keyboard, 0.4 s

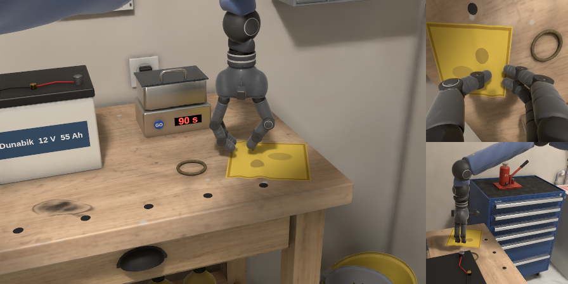R 54 505 1063, 0 100 -1, -99 0 12, 22, tips 0 -23 175, 15 23 177, -15 22 177. Camera 546, -1 43 90, 100 2 0

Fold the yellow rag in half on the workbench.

> a15 f2 w2 z10
